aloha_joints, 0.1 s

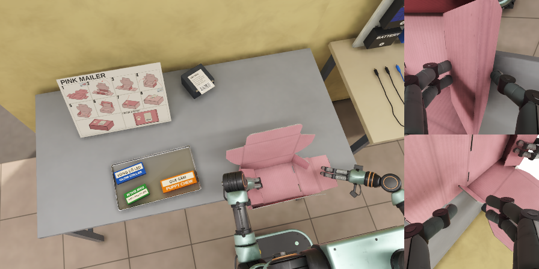R joints -26 19 113 74 -51 -101, 393 -146 887, 51 72 -47, -16 62 77, 40, tips 0 -29 145, 12 28 147, -12 28 147. L joints -4 7 108 29 -99 -83, 401 180 848, 5 -37 -93, 0 93 -38, 54, tips 0 36 145, 12 -35 147, -12 -34 146. Torso joints 788. Base. Camera 145 444 2185, 37 -9 -93, -21 -98 1
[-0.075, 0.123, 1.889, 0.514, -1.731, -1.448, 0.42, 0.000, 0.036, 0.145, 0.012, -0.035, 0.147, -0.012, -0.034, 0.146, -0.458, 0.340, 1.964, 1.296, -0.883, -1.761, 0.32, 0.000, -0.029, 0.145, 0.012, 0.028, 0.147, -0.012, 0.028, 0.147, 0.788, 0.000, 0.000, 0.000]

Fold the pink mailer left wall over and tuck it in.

[-0.076, 0.116, 1.880, 0.491, -1.728, -1.456, 0.31, 0.000, 0.036, 0.145, 0.012, -0.027, 0.146, -0.012, -0.031, 0.147, -0.464, 0.370, 1.937, 1.394, -0.866, -1.670, 0.32, 0.000, -0.029, 0.145, 0.012, 0.028, 0.147, -0.012, 0.028, 0.146, 0.788, 0.000, 0.000, 0.000]
